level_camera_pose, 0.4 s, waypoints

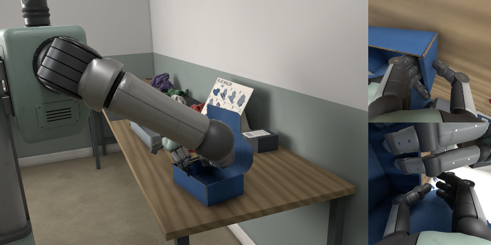R 32 510 1279, -30 27 91, -29 -94 18, 8, tips 0 -5 138, 23 21 147, 0 21 147, -23 21 147. L -28 556 1239, 39 91 -16, -37 32 87, 5, tips 0 14 143, 23 -11 144, 0 -9 146, -23 -8 147. Base. Camera 1425, -1 29 96, 100 5 0
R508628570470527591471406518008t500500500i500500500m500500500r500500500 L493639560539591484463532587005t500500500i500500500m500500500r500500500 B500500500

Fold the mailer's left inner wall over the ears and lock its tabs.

R507632569469529591473406520059t500449508 L493639560539591483463532587000t500494498i500506497m500505498r500511495
